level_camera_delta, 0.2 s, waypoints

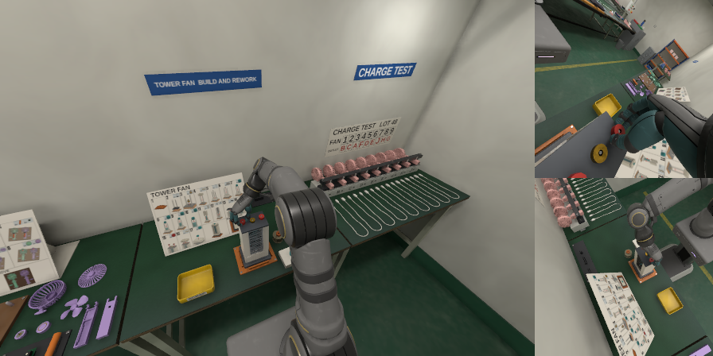R -91 521 428, 0 100 0, -85 0 -52, 14, tips 13 24 105, 20 50 105, 5 52 106. Base. Camera 776, 0 60 80, 100 0 0

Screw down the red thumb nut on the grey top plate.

R500499500500567500487t501512496i500496499m500493497 B500500500
